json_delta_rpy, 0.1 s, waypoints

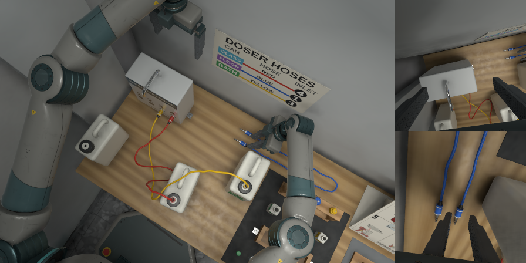R 741 -102 870, -23 33 -92, -96 -23 16, 34. L 753 240 1263, 0 0 -100, 0 -100 0, 128. Camera 422 -56 2000, 20 13 -97, 57 -82 0

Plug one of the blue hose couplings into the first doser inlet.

{"right": {"position": {"x": -0.9, "y": 0.7, "z": -1.3}, "grip": 0.20}, "left": {"position": {"x": 0.1, "y": -0.1, "z": 0.0}, "rotation": {"roll": 0.0, "pitch": -0.1, "yaw": 0.0}}}
